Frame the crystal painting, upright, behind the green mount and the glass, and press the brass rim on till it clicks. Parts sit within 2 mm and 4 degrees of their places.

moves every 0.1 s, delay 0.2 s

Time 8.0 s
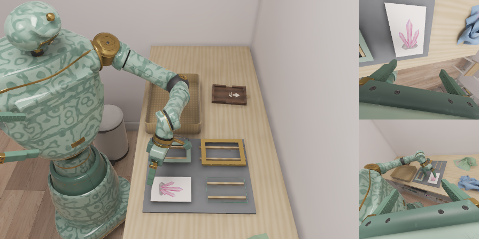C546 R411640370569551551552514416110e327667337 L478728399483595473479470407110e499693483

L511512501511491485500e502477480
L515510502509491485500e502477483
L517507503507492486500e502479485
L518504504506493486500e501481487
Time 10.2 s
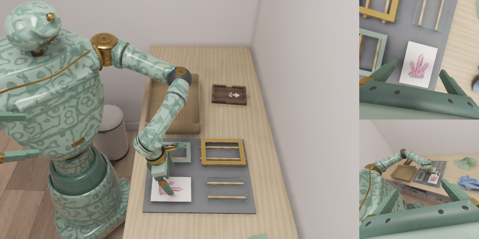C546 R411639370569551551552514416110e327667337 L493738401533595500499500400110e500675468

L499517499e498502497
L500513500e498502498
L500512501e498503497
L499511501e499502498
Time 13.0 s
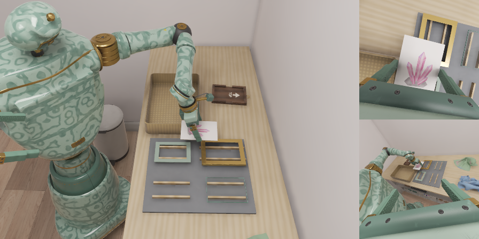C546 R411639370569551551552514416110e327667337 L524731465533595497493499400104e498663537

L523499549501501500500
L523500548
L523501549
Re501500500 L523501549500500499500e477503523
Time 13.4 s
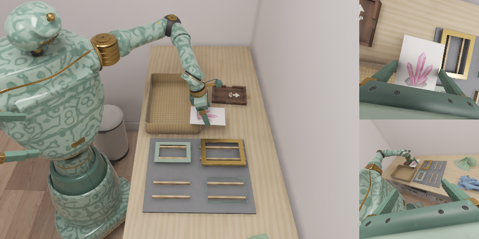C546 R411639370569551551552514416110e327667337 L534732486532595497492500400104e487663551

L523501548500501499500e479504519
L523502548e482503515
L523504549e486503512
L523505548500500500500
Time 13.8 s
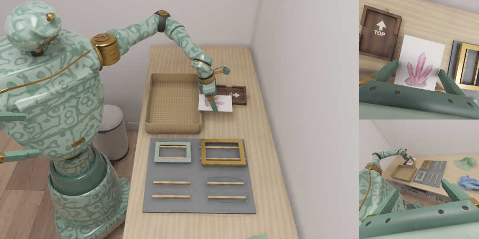C546 R411639370569551551552514416110e327667337 L544732506532595497491500400104e478664560

L523508548500501500500
L522511547
L521516544
L519521539500500499500
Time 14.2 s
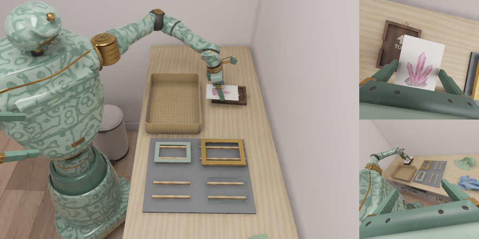C546 R411639370569551551552514416110e327667337 L553736524532595496490500401104e475665562

L513524526
L506524512
L502515503
hold
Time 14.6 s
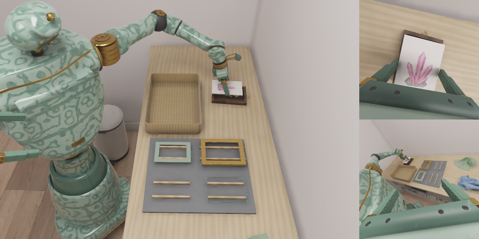C546 R411639370569551551552514416110e327667337 L559745539532595496490499401104e478665560

hold
hold
hold
hold
hold
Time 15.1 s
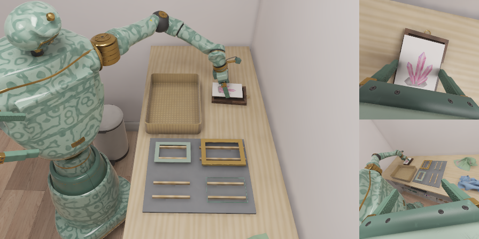C546 R411639370569551551552514416110e327667337 L560748539532595496490500401104e479665559

L499500499
hold
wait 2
L506502498501501500500
L510506496
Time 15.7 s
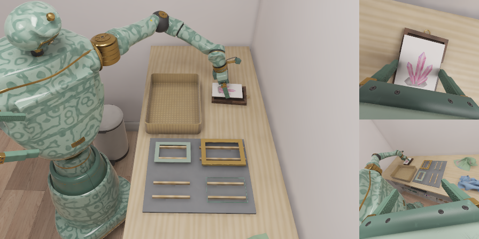C546 R411639370569551551552514416110e327667337 L560748539532595496490500401104e479665559

L508508496
L502507498
L500506500
L499506500
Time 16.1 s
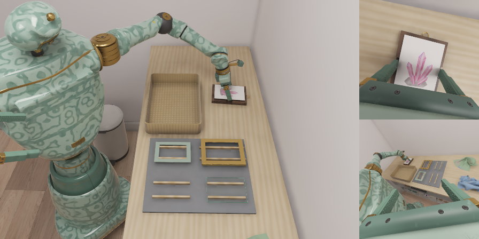C546 R411640370569551551552514416110e327667337 L562751537532595497489500401104e482665556

L500506500
L500504500
L500502500
hold
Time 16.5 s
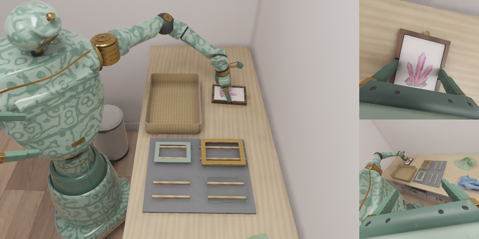C546 R411640370569551551552514416110e327667337 L563753537532595497489500401104e484666555

hold
hold
L499499501500501500506
hold
L500500500500500500500
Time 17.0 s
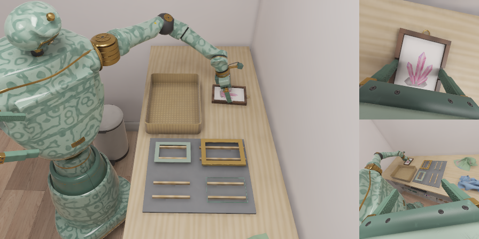C546 R411639370569551551552514416110e327667337 L562754537532595497488501401110e484666555

hold
L500495500
L499486500
L495478495
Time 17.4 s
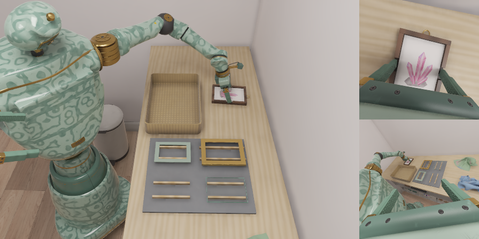C546 R411640370569551551552514416110e327667337 L562752537532595497488501401110e483665555

L487471484
L479471473500499501500
L473476465500498501500e487500511
L470483460e491501507
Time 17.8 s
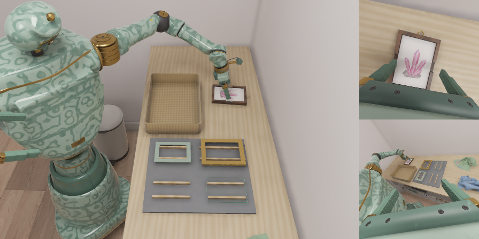C546 R411639370569551551552514416110e327667337 L558742531532595497489501401110e478664560

L468487458500499501500e495499503
L467490457500499501500e500498500
L467492456500499501500e504501498
L467492455499499501500
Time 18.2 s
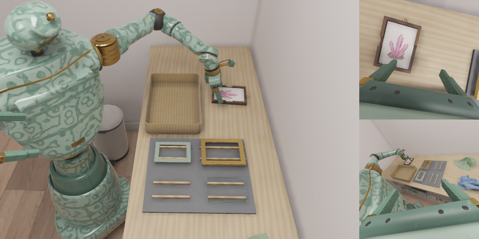C546 R411640370569551551552514416110e327667337 L545736514532595498491501400110e475664562

L467494456500499501500
L467495456500499502500
L466496455500499502500
L467496456500499501500
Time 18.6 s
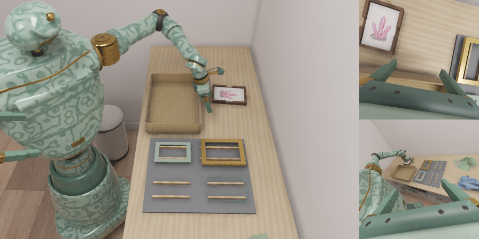C546 R411639370569551551552514416110e327667337 L531733495531595499493501400110e480664558

L467496457500499501500
L467496457499499501500
L467497456499499501500
L467498456500499501500
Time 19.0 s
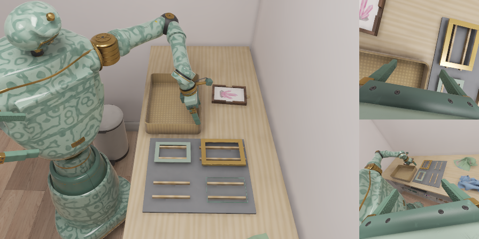C546 R411639370569551551552514416110e327667337 L517731476531595499495500400110e491663547

L467499456500499501500e527498451
L467500457500499501500e524498447
L467502457500499500500e521499443
L471507463500499501500
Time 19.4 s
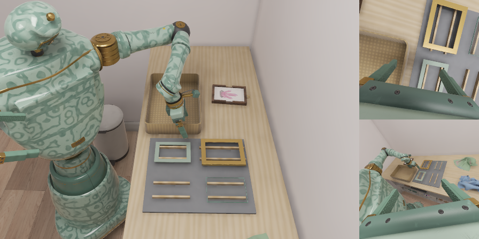C546 R411640370569551551552514416110e327667337 L501730455530595500497500400110e502663526

L479512472
L488512484
L494506494499500500500
hold
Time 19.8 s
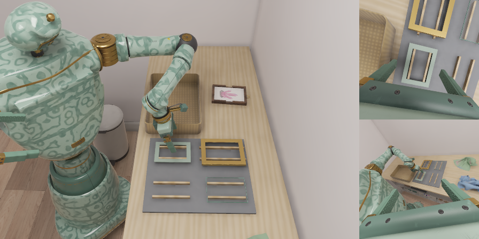C546 R411640370569551551552514416110e327667337 L494735445529596500498501400110e507665509

hold
hold
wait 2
L501499501
hold
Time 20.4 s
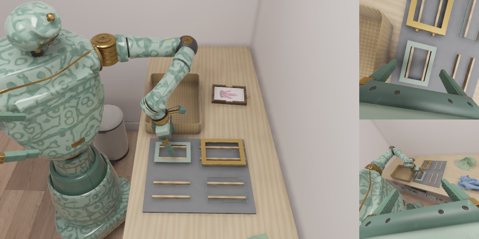C546 R411640370569551551552514416110e327667337 L493735444529596499498500400110e507666509

hold
L500500501
hold
L500502500
L500511500
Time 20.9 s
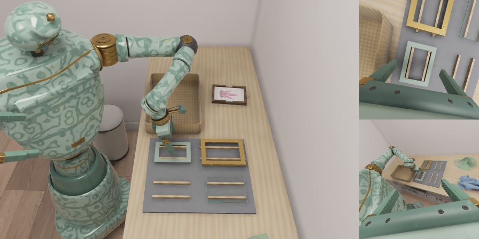C546 R411640370569551551552514416110e327667337 L493735444529596499498500400110e507666509

L500520500
L500523500
L500522500
L500518500
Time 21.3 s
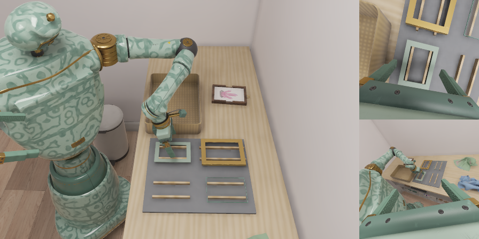C546 R411640370569551551552514416110e327667337 L494743444529596499498500400110e507669508

L500514500
L500512500
L500511500
L499506501
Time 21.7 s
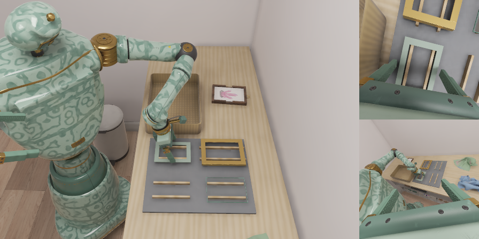C546 R411639370569551551552514416110e327667337 L494750444529596499498500400110e506673507

hold
hold
L500500500
L500500500500500499492
hold
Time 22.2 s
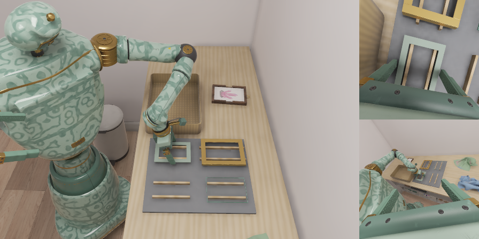C546 R411639370569551551552514416110e327667337 L494751444529596499498500400110e506674507

hold
hold
L500498500
L500492500
L500484501
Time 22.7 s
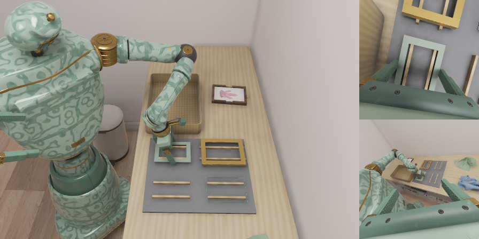C546 R411640370569551551552514416110e327667337 L494750444530595499498500400104e506674506

L504472507500501500500
L510464515
L519466526500501501500
L526473535e488481551
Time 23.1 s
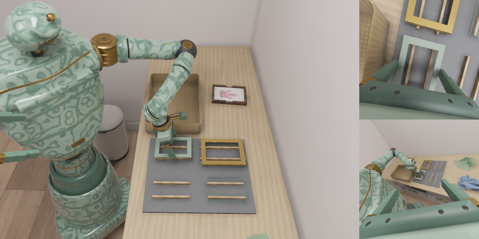C546 R411640370569551551552514416110e327667337 L496740447530595499497500400104e506668512

L529482540500501500500
L531488542
L532492543501501500500
L532495543
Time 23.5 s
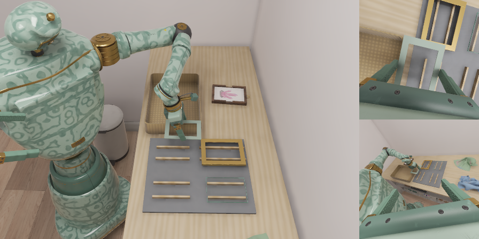C546 R411639370569551551552514416110e327667337 L509731466529596498495500400104e499663535

L532497543500501500500
L532499544
L532500544501501499500
L532501543501501499500
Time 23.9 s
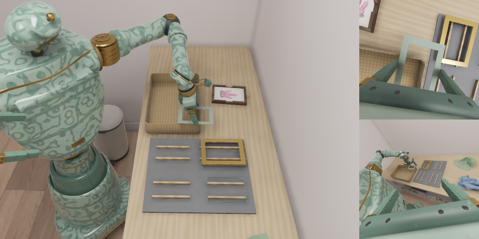C546 R411639370569551551552514416110e327667337 L521730482529596498494500400104e487663552

L532502543
L532503543500501500500e484503515
L531504543e487504511
L531505542e491503507
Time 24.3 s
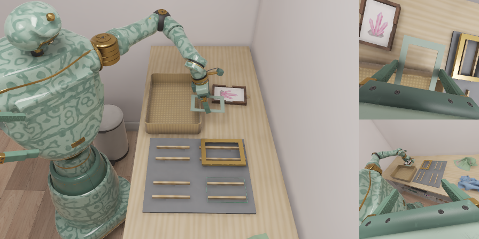C546 R411640370569551551552514416110e327667337 L535731500529596498492500400104e478664559

L531506542500501499500e495501504
L532507542e499501501
L532509542500501499500e503501498
L530513541e507501495
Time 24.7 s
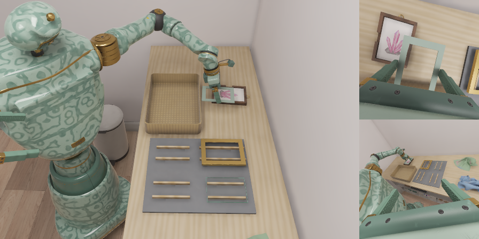C546 R411639370569551551552514416110e327667337 L549734519529596497491500400104e476664561

L529519538501501500500e511501491
L525524533
L517527522
L508524510
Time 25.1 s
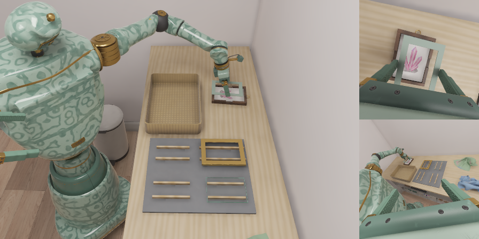C546 R411640370569551551552514416110e327667337 L561742535528596498489501401104e480665558

L503515502500500499500
hold
hold
hold
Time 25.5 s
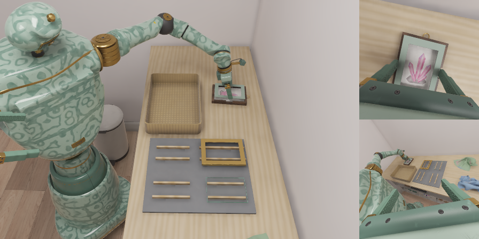C546 R411639370569551551552514416110e327667337 L563749538529596498489501401104e484665555

hold
hold
L499500500
hold
hold
L499499500
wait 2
L500501499
L500503499500501499500
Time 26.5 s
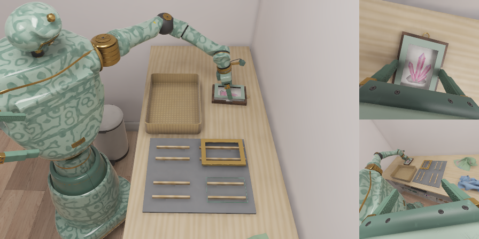C546 R411639370569551551552514416110e327667337 L563749538529596498489501401104e483665555

L499505499
L499507500
L500507500
L500506500
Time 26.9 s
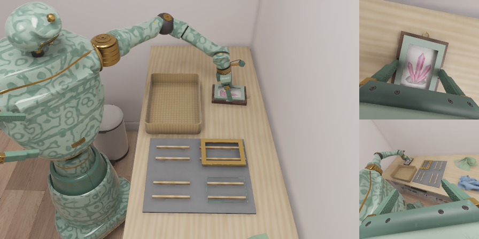C546 R411639370569551551552514416110e327667337 L563751537529596497488501401104e484666554

hold
hold
hold
L500499500500500500506
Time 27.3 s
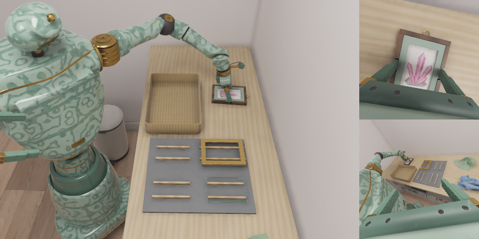C546 R411639370569551551552514416110e327667337 L563753537529596497488501401104e485666554

hold
hold
hold
L500495500
L500487501
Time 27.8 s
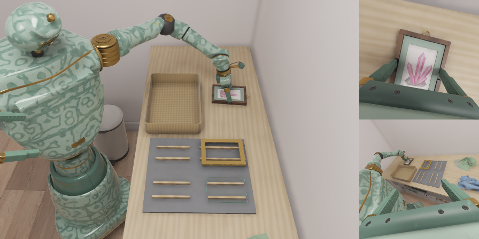C546 R411639370569551551552514416110e327667337 L563753537529596497488501401110e485666554

L497480492500499500500
L495477476
L494479462
L493484453500499499500
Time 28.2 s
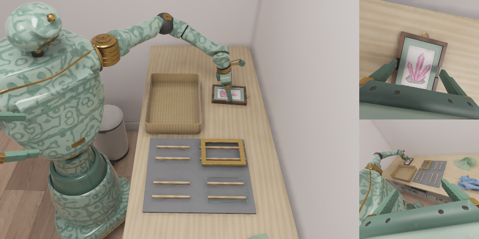C546 R411639370569551551552514416110e327667337 L562747535530595498489501401110e482665556

L492488449
L491491448500499500500
L491493448500499500500
L492494447499499500500
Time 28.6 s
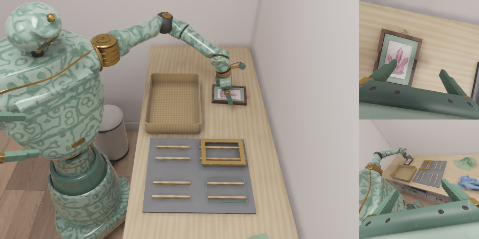C546 R411640370569551551552514416110e327667337 L559740515531595498491501400110e486664552

L492494447499499500500
L492495447500499500500e520495475
L492495448500499499500e521493469
L492494447
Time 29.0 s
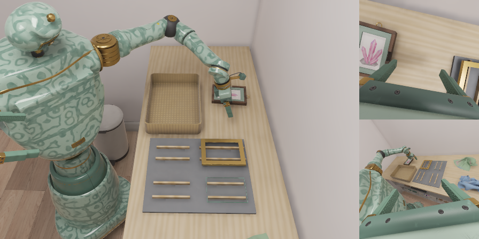C546 R411640370569551551552514416110e327667337 L556738492531595498493501400110e494664543

L491497448500499500500
L491497448
L491496447499499499500
L491495447
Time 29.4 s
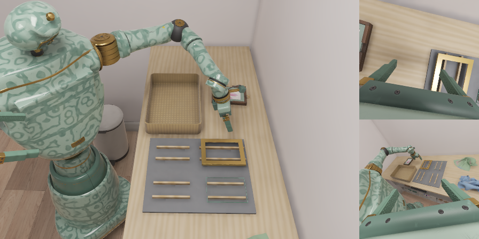C546 R411640370569551551552514416110e327667337 L553736469532595499494501400110e502662528

L491496447
L491496448500499500500
L491496448
L491496448499499499500
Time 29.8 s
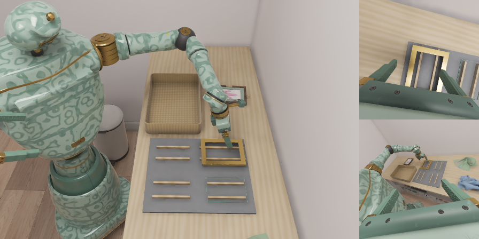C546 R411640370569551551552514416110e327667337 L549735447533594499495501400110e507661509

L491497448499499499500
L492498448500499499500
L491498448e492499449
L491499448499499499500
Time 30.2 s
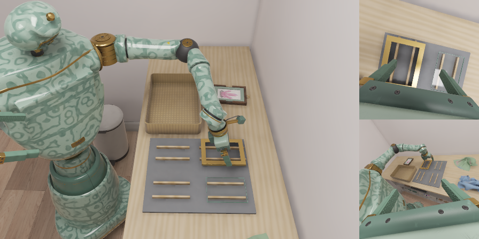C546 R411639370569551551552514416110e327667337 L546733421534594500498501400110e507662488

L492501454
L493505464
L496505478
L499502491
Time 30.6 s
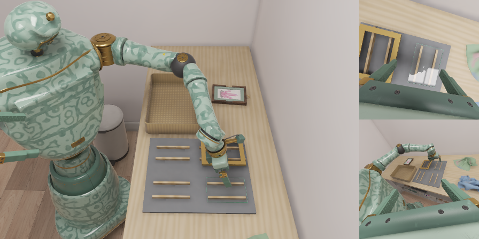C546 R411640370569551551552514416110e327667337 L542734401535594500499500400110e502664468

hold
hold
L500499501500499500500
hold
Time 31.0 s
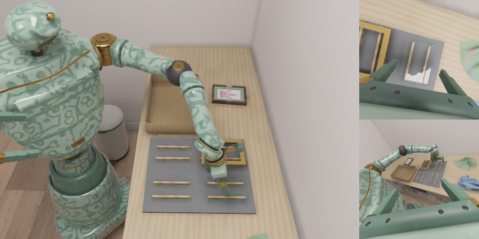C546 R411639370569551551552514416110e327667337 L542735399535594499498500400110e500665466

L500499500500500500500
hold
hold
L499500501
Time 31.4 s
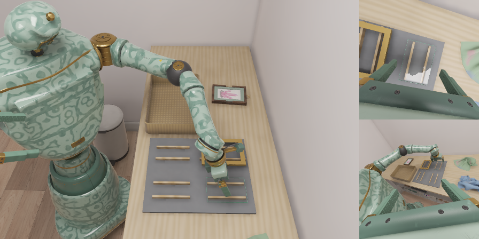C546 R411640370569551551552514416110e327667337 L542735399535594500499500400110e500665466

L500502501
L503511501
L505520501500501499500
L505524500
L504522500501501499500
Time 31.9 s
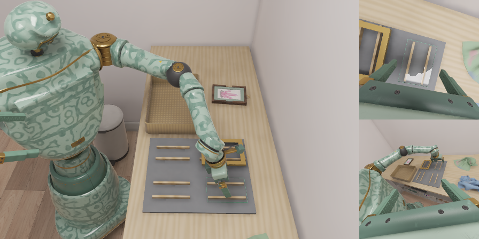C546 R411640370569551551552514416110e327667337 L543739399535594500498500400110e500668465

L502518500
L501513501
L500512501
L501511500
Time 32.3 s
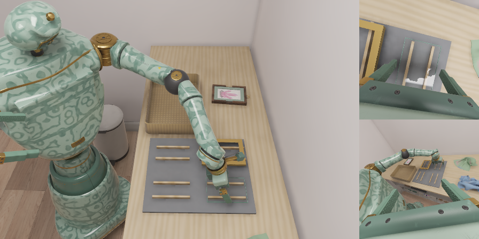C546 R411640370569551551552514416110e327667337 L545748399536593500498501400110e498673462

L500507500
hold
hold
hold
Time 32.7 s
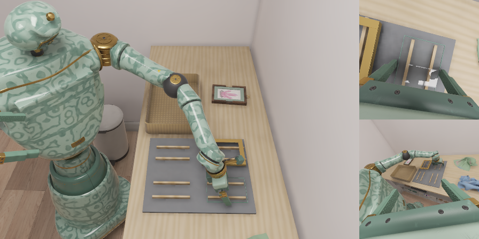C546 R411640370569551551552514416110e327667337 L545751399536593500498501400110e497675461

hold
L499500500500500500491
hold
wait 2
L500495500
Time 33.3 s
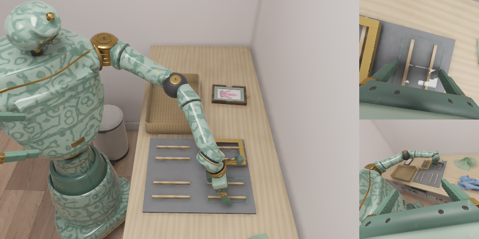C546 R411640370569551551552514416110e327667337 L545751399536593500498501400104e497675461

L500488500500500500496
L501481510
L503478526
L506479541500501500500
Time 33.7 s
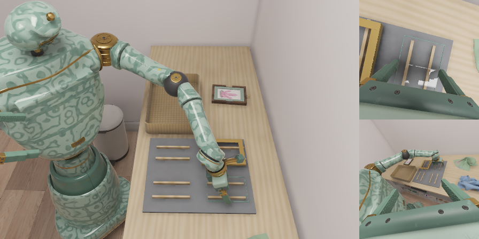C546 R411640370569551551552514416110e327667337 L545746402536593500497501400104e499672464

L507486550
L508491554500501500500
L507493555
L507495555500501501500
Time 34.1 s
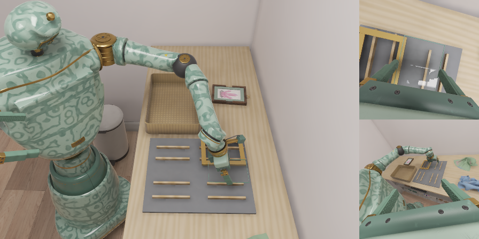C546 R411640370569551551552514416110e327667337 L547741420536593499496501400104e506666486

L507496556
L508497557501501500500
L508497556
L507498555500501500500
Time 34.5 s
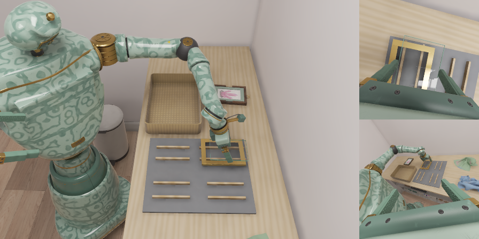C546 R411639370569551551552514416110e327667337 L551739446536593499494501400104e507663508

L507499554
L508499555
L508499555501501500500
L507499554
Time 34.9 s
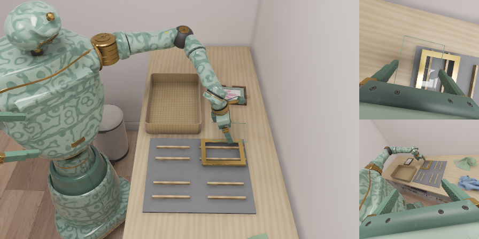C546 R411639370569551551552514416110e327667337 L554738467536593498493501400104e502663528

L507499554
L507499555500501501500
L507499555
L507500554
